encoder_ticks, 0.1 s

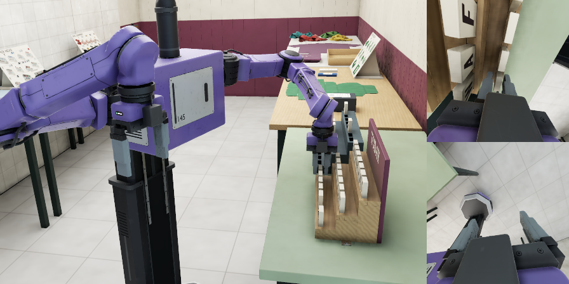R joints 79 99 131 125 -10 -148 90, 327 -408 330, 0 0 -100, 0 -100 0, 94. L joints 82 73 81 121 -74 -91 10, 413 288 63, 0 0 -100, -92 -39 0, 24. Torso joints 742. Base. Camera 908 -959 648, -56 75 -34, 81 58 -4
2944,3177,3535,3466,1933,360,3077,94,2979,2882,2964,3427,1203,1011,2158,24,742,0,0,2048

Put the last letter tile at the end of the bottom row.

2945,3178,3534,3466,1932,361,3076,94,2979,2882,2964,3428,1202,1011,2158,32,742,0,0,2048
